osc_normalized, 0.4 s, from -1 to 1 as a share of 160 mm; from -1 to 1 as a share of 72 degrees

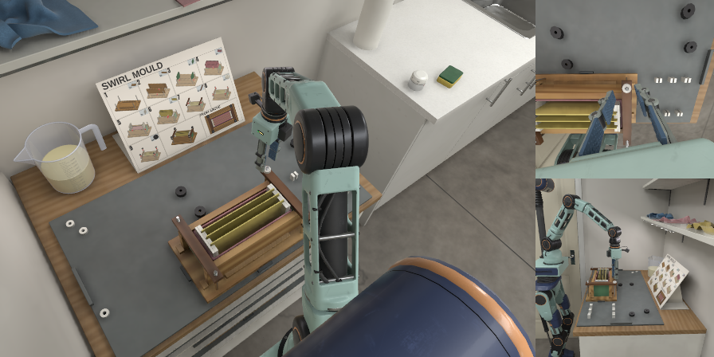R 502 -232 189, 2 1 -100, 26 -97 0, 44. Base. Camera -1 222 1052, 42 -39 -82, -60 -80 8

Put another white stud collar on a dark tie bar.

[-0.063, 0.486, 0.057, -0.001, 0.006, -0.032, 0.37, 0.000, 0.000, 0.000]
